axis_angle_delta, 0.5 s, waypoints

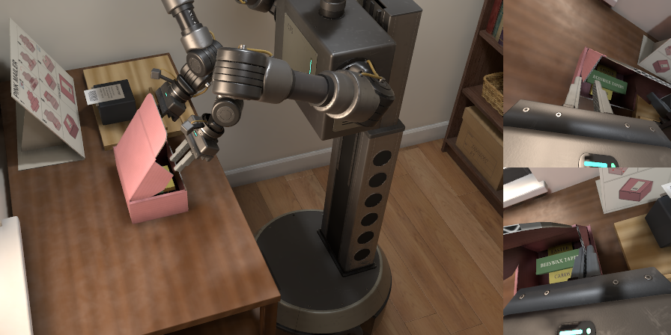R 533 -113 929, 73 -2 -68, -5 -100 -3, 2. L 502 107 967, 62 -11 -78, 7 -98 20, 22. Base. Camera 750 1309 2096, -26 -68 -69, -94 34 2

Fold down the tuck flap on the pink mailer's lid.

right position: 0.1 0.2 -0.1; rotation: 0.80 0.60 0.07 0.2; gripper: 0.0
left position: 1.1 2.6 2.4; rotation: -0.80 0.60 0.05 39.9; gripper: 2.6
base: 0.0 0.0 0.0
